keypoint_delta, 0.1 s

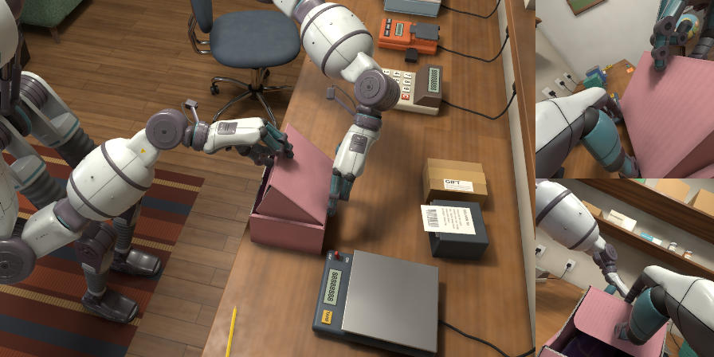R 24 798 769, 66 75 1, 74 -65 -18, 22, tips 21 28 153, 23 85 154, 9 55 84. L 162 890 744, -16 98 -7, 23 11 97, 65, tips 21 0 153, 21 -116 155, 9 -54 93. Base. Camera 1743, 0 75 66, 100 0 0

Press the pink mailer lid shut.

R492515502516488496506490499i500500500m500500502 L500500500500501504498500495t501501500i500500500m500500500 B500500500
